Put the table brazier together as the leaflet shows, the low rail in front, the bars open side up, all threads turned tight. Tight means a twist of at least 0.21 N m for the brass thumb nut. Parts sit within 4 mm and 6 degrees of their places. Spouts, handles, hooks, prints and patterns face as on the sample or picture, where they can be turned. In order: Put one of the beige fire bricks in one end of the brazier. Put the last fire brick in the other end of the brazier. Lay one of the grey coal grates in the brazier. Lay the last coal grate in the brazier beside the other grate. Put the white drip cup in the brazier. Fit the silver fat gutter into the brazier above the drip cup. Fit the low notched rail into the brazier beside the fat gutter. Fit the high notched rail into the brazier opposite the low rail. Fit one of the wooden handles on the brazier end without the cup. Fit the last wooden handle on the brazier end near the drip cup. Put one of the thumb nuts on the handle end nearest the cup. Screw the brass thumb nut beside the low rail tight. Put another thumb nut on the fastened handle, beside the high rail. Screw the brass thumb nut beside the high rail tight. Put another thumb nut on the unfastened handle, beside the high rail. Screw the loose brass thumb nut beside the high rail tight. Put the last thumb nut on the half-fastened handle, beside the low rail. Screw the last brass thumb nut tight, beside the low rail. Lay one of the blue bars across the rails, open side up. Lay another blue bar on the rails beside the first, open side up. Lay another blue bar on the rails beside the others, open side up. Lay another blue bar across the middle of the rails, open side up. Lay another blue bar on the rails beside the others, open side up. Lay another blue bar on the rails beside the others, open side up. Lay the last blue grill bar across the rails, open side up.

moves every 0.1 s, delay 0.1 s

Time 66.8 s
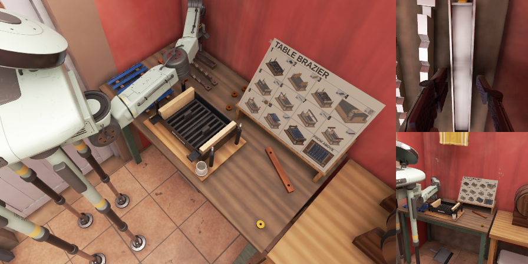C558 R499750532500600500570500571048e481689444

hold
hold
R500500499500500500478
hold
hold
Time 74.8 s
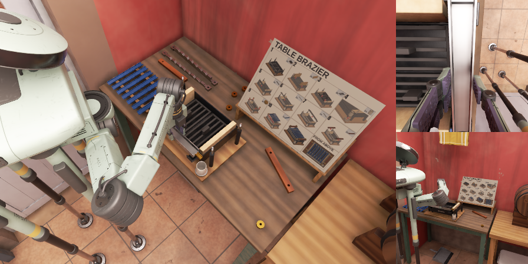C558 R479724390500600500426500432033e450667304

R499513501
R499511500
R499506500
hold
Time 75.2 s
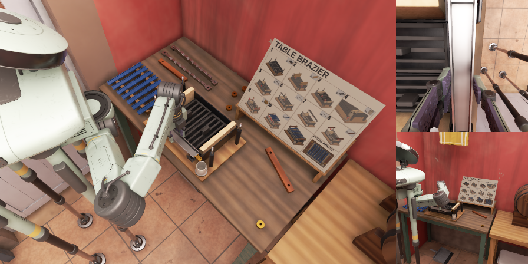C558 R478729390500600500426500432033e451669304

hold
R500501500500500500510
R500501500500500500509
hold
hold
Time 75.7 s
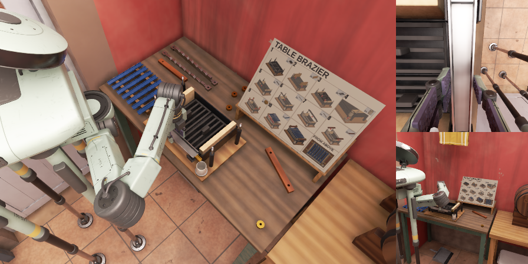C558 R478729390500600500426500432038e451669304

R500493500
R500480500
R501471505500500500486
R501468515
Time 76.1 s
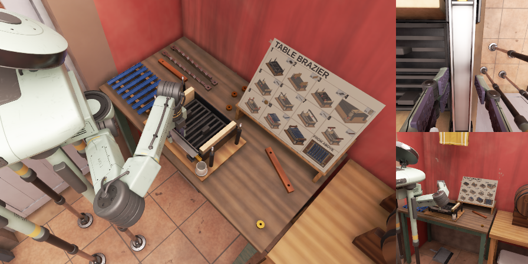C558 R478726390500600500426500432042e450668304

R502474530e530483524
R503482544e548488536
R503489555e561496546
R503491559e562501553
